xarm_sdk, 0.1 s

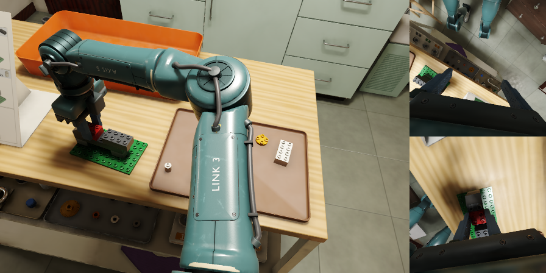R 528 -64 64, 1 0 -100, 86 -51 1, 30. L 331 119 217, 0 0 -100, 0 100 0, 110. Base. Camera 57 -202 589, 61 -17 -78, -19 -98 7
right.set_servo_cartesian([527.6, -64.0, 64.5, 179.6, -0.2, 59.5])
right.set_gripper_position(235)
left.set_servo_cartesian([330.9, 119.1, 217.5, -180.0, 0.1, -180.0])
left.set_gripper_position(850)
base.move(0.0, 0.0, 0.0)

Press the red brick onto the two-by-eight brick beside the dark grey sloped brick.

right.set_servo_cartesian([527.6, -64.0, 53.4, 179.7, -0.1, 59.5])
right.set_gripper_position(3)
left.set_servo_cartesian([331.8, 119.1, 217.1, -180.0, 0.0, -179.9])
base.move(-0.1, 0.0, 0.0)
